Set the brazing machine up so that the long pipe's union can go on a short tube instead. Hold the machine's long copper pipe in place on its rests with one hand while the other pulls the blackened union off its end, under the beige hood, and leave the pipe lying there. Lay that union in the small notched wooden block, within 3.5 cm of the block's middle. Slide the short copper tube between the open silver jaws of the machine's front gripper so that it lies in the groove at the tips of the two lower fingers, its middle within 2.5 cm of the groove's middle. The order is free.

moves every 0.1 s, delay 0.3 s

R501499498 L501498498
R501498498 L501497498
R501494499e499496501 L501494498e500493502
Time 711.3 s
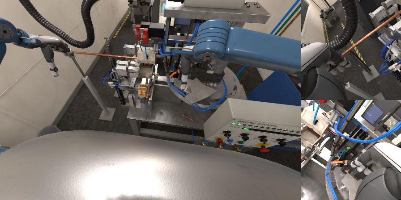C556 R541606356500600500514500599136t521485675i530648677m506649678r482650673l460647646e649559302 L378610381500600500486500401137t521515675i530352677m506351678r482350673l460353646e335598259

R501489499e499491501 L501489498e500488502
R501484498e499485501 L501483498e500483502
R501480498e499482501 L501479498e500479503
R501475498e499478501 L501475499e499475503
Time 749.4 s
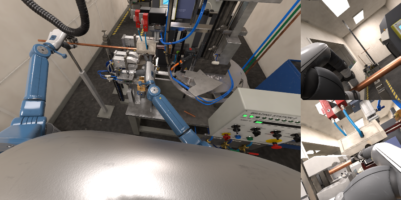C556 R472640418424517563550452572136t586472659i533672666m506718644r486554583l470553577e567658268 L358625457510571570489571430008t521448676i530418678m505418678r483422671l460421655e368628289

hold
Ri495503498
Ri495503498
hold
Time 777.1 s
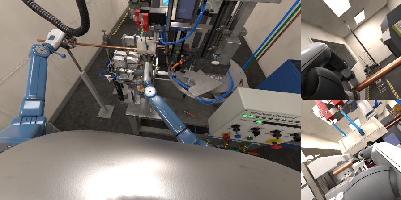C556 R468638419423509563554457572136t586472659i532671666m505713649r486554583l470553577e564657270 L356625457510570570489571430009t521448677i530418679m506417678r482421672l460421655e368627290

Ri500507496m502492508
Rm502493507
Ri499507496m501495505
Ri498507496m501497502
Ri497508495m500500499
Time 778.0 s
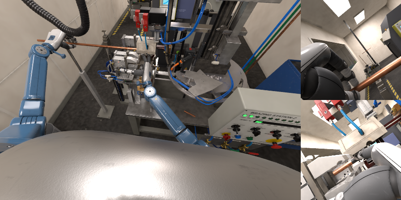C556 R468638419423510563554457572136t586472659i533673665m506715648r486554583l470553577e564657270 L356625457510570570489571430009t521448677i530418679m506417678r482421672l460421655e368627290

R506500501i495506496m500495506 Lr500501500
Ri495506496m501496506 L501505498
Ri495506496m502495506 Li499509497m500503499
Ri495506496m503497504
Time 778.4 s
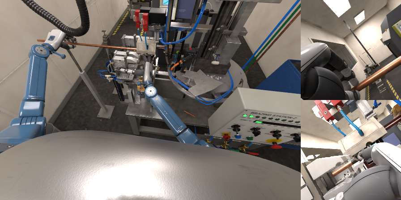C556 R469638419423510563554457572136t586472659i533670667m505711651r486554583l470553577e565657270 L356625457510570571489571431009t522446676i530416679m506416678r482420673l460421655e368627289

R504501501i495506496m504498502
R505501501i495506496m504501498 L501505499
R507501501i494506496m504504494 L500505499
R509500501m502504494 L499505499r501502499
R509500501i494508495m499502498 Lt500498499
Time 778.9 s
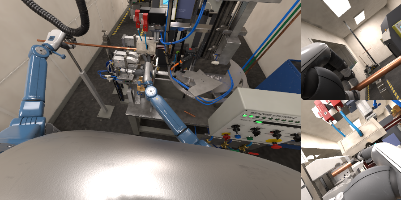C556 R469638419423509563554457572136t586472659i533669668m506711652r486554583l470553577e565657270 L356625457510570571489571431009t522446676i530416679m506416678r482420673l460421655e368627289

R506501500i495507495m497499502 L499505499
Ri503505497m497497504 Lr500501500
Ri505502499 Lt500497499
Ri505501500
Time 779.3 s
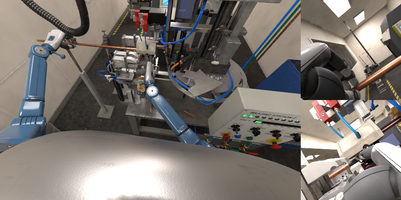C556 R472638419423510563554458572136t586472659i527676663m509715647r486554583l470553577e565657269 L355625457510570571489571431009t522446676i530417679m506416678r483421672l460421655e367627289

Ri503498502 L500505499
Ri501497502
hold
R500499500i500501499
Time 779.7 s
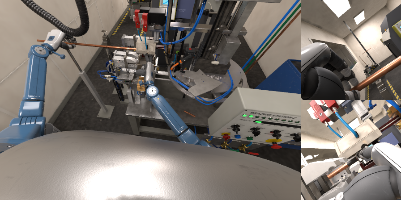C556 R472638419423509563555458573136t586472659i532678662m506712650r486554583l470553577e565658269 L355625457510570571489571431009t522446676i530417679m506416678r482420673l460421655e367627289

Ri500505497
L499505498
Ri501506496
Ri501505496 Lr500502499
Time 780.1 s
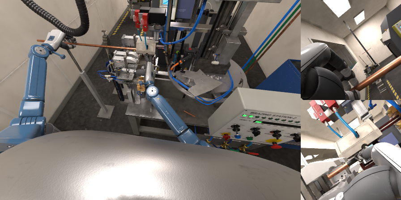C556 R472638420423509564555458572136t586472659i533674665m506712650r486554583l470553577e565657269 L356625457510570571489571431009t522446676i530417679m506416678r482420673l460421655e367627289

R501499498i500501499 Lt499498500
R501500497 L500504499
R501501495499500499500i500502499
R501501492498500498500 L500503500
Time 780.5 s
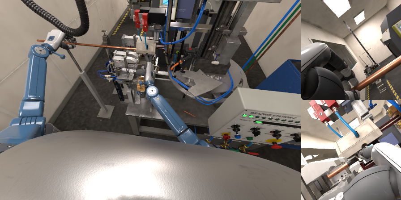C556 R471638420423509563555458572136t586472659i533677663m506712650r486554583l470553577e565657269 L355625457510570571489571431009t522446676i530416679m506416678r482420673l460421655e367627289

R502501490498501497500i500501499 L500502500
R503502489498501497500i500498501 L501501500499499499500m500503499r500501500
R502502487498501497500 L501501500
R501502485498501496500 L501500500
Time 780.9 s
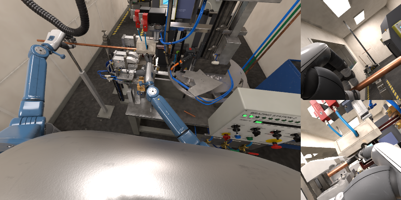C556 R472639417424512563554459573136t586472659i533677662m506712650r486554583l470553577e566659267 L356625457510570570489571430009t522447677i530417679m506417678r482421672l460421655e367627289

R501501482498502496500 L502500499
R501501480497503497500e508502493 L504500499
R500500475496504497500e507503491 L505500499
R499498470496505497500e505504488 L506500499
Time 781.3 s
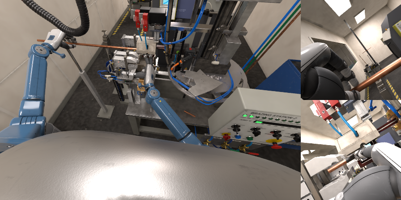C556 R473641412426518565554458573136t586472659i533675664m506712650r486554583l470553577e570660263 L356625457510571570490571430009t522448677i530418678m506417678r482421672l460421655e367627289

R498496465495505497500 L507500498
R497495462494505496500 L508500498t502495498i500505498
R495495461494505496500e495506481 L508500498
R492495460495505498500e490506480 L508500499
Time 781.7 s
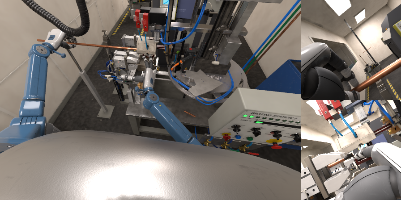C556 R473641401432525568557460572136t586472659i533675664m506712651r486554583l470553577e573662257 L357625457510571570490571430008t520448677i530419678m506418678r482421672l460421655e368627289

R490495461496505499500e486506478 L506500499
R489497463497504499500e483506477 L505500499
R490497469498503500500e484505481
R493497478499502500500e488503487
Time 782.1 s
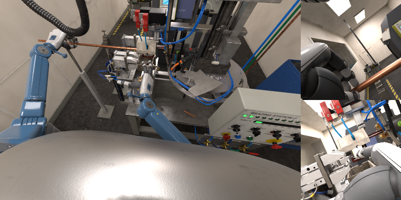C556 R471640385438534571561463570136t586472659i533675664m506712651r486554583l470553577e570665247 L359625457510571570490571430008t520448676i530419678m506418678r482422672l460421655e368628289

R497498488e492501494
R500498495e496500499
R500499498500500501500e498499502
hold
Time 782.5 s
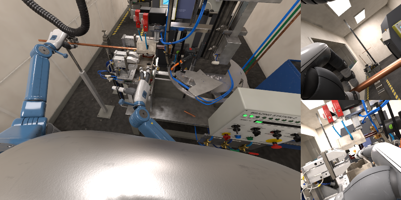C556 R468639374442536573564464568136t586472659i533675664m506712651r486554583l470553577e566667240 L360625457510571570490571430008t520448676i530419678m506418678r482422672l460421655e369628289

hold
L501498499t503494499i499504500
hold
hold
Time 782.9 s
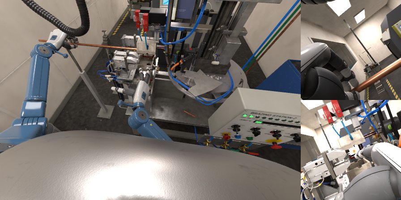C556 R468640373442536573564465568136t586472659i533675664m506712651r486554583l470553577e566667240 L360625457510571570490571430008t520448676i530419678m506418678r482422672l460421655e369628289

hold
R504502495499500500500 Lt503495499
R507506490498500501500 Lt501498500i500502500
R513512483497501503500 L502499499t499500500i500499500m500499500
R517516477495501504500 Lt500501500r500499500l500499500
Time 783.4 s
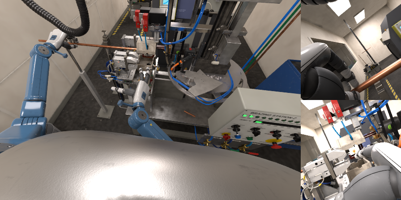C556 R468640373442536573564465568136t586472659i533675664m506712651r486554583l470553577e566667239 L360624457510571570490571430008t521448677i529420679m506419678r482422672l460421655e368628289

R522521470493501504500e517503471 Li500499500
R525523466493501505500e521501467 Lt500501500i500499500m500498500r500498500l500498500
R525526465492501505500e522500465 L502499498t500502500i500498500m500497500r500497500l500497500
R522527466492501503500e520498467 L503498497t500506499i500493499m500494500r500493500l500493500
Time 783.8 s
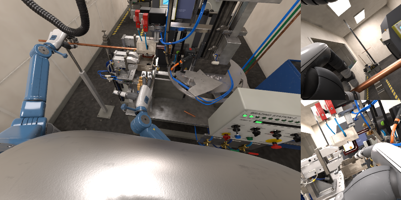C556 R473646365441538571566472570136t586472659i533675664m506712651r486554583l470553577e572668229 L360624457510571570490571430010t520450677i529418679m506418677r482421672l460420655e368628289

R518532471492500501500e517497473 L502495494t501509499i500488499m500492500r500489500l499488500
R514536477493500500500e515497480 L500491490t501510500i500488499m500490500r500488500l499486500
R510542484493499498500e512498488 L499488482t501510500i500490500m500489500r500488500l501488500
R508546488492499495500e510498494 L499488476t500510500i500492500m500489500r500489500l501488500
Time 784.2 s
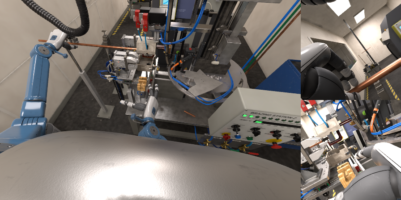C556 R483657351439543567568484572136t586472659i533675664m506712651r486554583l470553577e581667214 L360625456510571570490570430020t520454676i529413678m506413677r482415672l460414655e368629288

R508547490492499495500e508498497 L499490467500500499500t500510500i500492500m500490500r500490500l501489500
R508548489492499495500e508498497 L499492460499500499500m500494500
R509548488493498495500e508499497 L500496453498500499500m500498500
R510546487493499495500e507499497 L502497449497500498500
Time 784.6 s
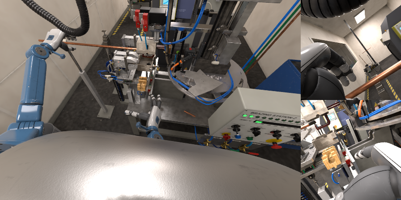C556 R487676345441552561567489574136t586472659i533675664m506712651r486554583l470553577e586666209 L359621448510571570491571430047t521467676i529400678m506399677r482399672l461397655e365630280

R512546485492499495500e507498497 L506499448496500497500
R513545484492499495500e507498498 L511498449495499496500
R514545484492499495500e507498498 L517497450493499495500
R515544484493499495500e507498498 L522496451492499494500
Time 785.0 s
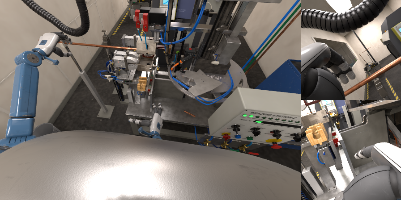C556 R491697340443562554565493576136t586472659i533675664m506712651r486554583l470553577e590665207 L359619429510572569493569428055t521472676i529395678m506395677r482395672l461392655e362635262

R516544483493499495500e507498497 L527493455492499494500
R517543481492499495500e506498497 L532491459491498493500
R518542480492500495500e506498497 L538487465491498493500
R519541479492500495500e507498497 L542484471491498493500
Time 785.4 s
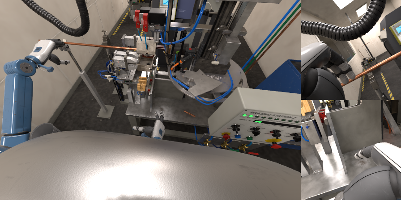C556 R498720333447572545563497578136t586472659i533675664m506712651r486554583l470553577e594664206 L368618406515577562501563422056t521472676i529395678m506395677r482395672l461392655e366641248

R520541478493499495500e507498496 L546483476490499493500
R521540478493499495500e507498496 L548482479491499493500
R522538477493500495500e507497497 L550483481491498494500
R522537477492500495500 L552485483492498494500
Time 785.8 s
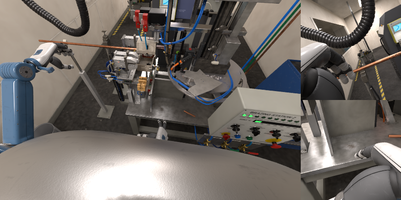C556 R504736325452579538562501578136t586472659i533675664m506712651r486554583l470553577e597663204 L383614394520581555510554417056t521472676i529395678m506395677r482395672l461392655e370645247

R523537476492500496500 L553486487493499494500e510502529
R524535476493500496500 L554489490493500495500e511502532
R522530477494500496500 L555490491493500495500
R518525481495500496500 L555491491493499495500
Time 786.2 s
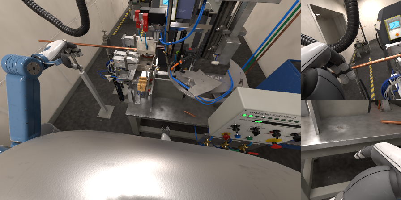C556 R513753315457585529562505579136t586472659i533675664m506712651r486554583l470553577e599662202 L403608387526584547518544412056t521472676i529395678m506395677r482395672l461392655e374646255

R513519485496500497500 L555492492494499495500
R508511490497500498500 L555493492495499496500
R505505495 L555494492495499496500
L555495493494500496500
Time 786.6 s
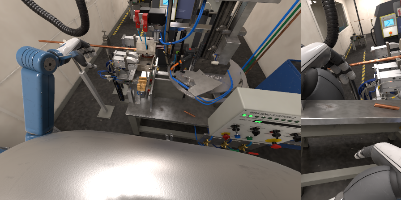C556 R522766306461589522562508578136t586472659i533675664m506712651r486554583l470553577e601661199 L426605383531586540523534409056t521472676i529395678m506395677r482395672l461392655e380647269

L555497493494500495500
L555499494495499496500
L554501494496499496500
L553503495496500496500
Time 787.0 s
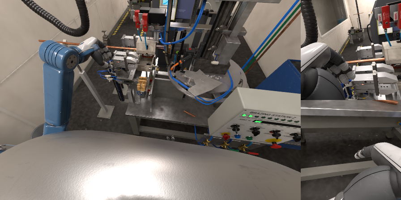C556 R523769304462590520562508578136t586472659i533675664m506712651r486554583l470553577e601661199 L452603380536587533528524407056t521472676i529395678m506395677r482395672l461392655e392648284

L550506497495500496500
L548510499496500497500
L547513500496499497500
L545515501497499497500
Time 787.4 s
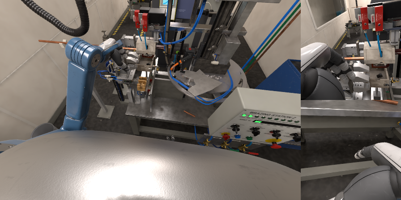C556 R523769304462590520562508578136t586472659i533675664m506712651r486554583l470553577e601661199 L472604379540587530530518406056t521472676i529395678m506395677r482395672l461392655e408650293

L539513501497500497500
L532511501498500497500
L523507500499500498500e510500502
L515505499499500498500e499498505
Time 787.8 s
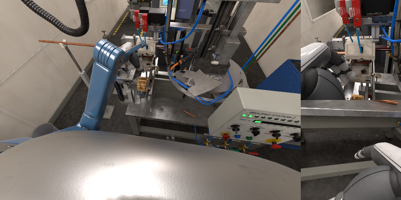C556 R523769304462590520562508578136t586472659i533675664m506712651r486554583l470553577e600661199 L491610379543587525532511406056t521472676i529395678m506395677r482395672l461392655e422652295

L506502499e496498504
Le499499501
L500498499500500500500
hold
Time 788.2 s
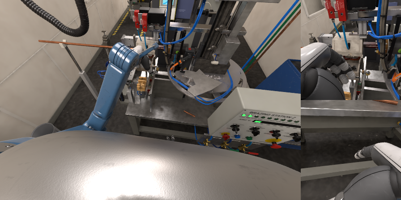C556 R523768304462590520562508578136t586472659i533675664m506712651r486554583l470553577e600661199 L501614379545586523533508406056t521472676i529395678m506395677r482395672l461392655e424652296

L500499499
hold
hold
L499500499
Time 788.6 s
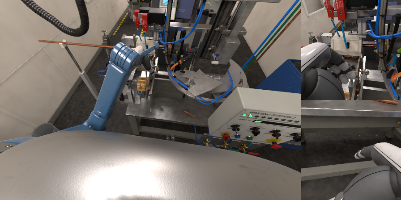C556 R523768304462590520562508578136t586472659i533675664m506712651r486554583l470553577e601661199 L501614380545586523533508406056t521472676i529395678m506395677r482395672l461392655e425652296

L498500499
hold
hold
hold
Li500485501m500488501r499507502l499513500
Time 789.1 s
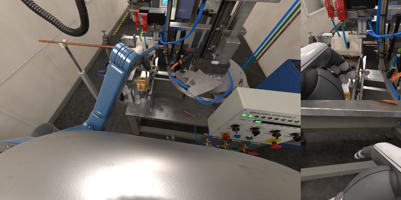C556 R523768304462590520562508578136t586472659i533675664m506712651r486554583l470553577e601661199 L500614380545586523533508406056t521472676i529395678m506395677r482395672l461392655e424652296

Lm500485503r498514497
Li500485500m501485502r499514496l500513499
Li501485499m501485501r501514496l501513498
Li501485499m501485501r502513495l502512498
Li501485498m500485500r502513495l503512497
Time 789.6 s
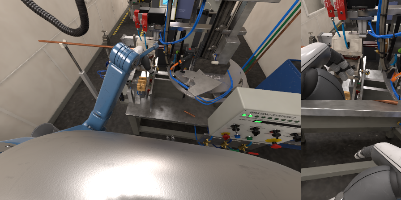C556 R523768304462590520562508578136t586472659i533675664m506712651r486554583l470553577e601661199 L500614380545586523533508406071t521472676i529380679m506380680r481408670l460405655e424652296

Li501485497m500485499r501512494l504511496
Li501485496m500485498r501512493l504511496
Li501487496m500485497r501512493l504510495
Li500491498m500485497r502511492l504510495
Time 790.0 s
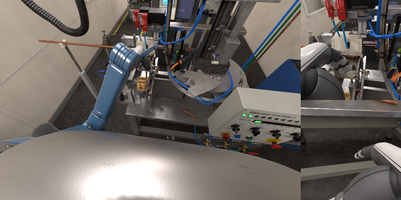C556 R523768304462590520562508578136t586472659i533675664m506712651r486554583l470553577e601661199 L500614380545586523533508406091t521472676i531359676m507360680r483425664l463422651e424652296

Li500495499m500485496r502510492l504510494
Li500496499m500485495r502510492l504509494
L500500499i500497499m500491497r501506495
L504502499500498500500m500491497r501505495l503505496
